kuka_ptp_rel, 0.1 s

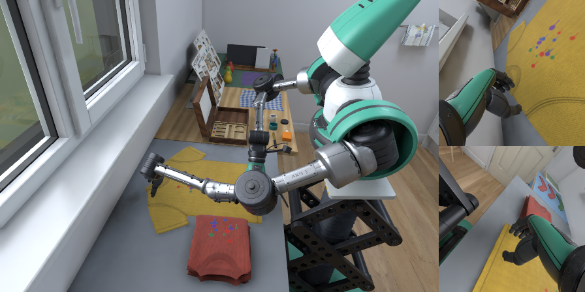R joints 70 37 -97 124 59 -46 -1, 278 56 44, 0 0 -100, -1 100 0, 46, tips 15 16 124, 21 77 125, 4 78 125, -12 78 122, -27 80 109. L joints 68 17 -61 49 89 -57 -76, 648 57 50, 24 -2 -97, -6 100 -4, 45, tips 15 -17 125, 21 -77 125, 4 -77 125, -12 -78 122, -27 -80 109. Torso joints 235. Base. Camera 356 834 783, 7 -83 -56, -99 -11 4

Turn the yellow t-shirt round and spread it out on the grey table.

R: PTP_REL {A1 -0.30, A2 0.10, A3 -0.19, A4 -0.20, A5 -0.28, A6 0.29, A7 -0.18}
L: PTP_REL {A1 0.59, A2 -2.21, A3 0.73, A4 -4.57, A5 1.06, A6 -0.55, A7 -3.56}
L: GRIP(45.9)
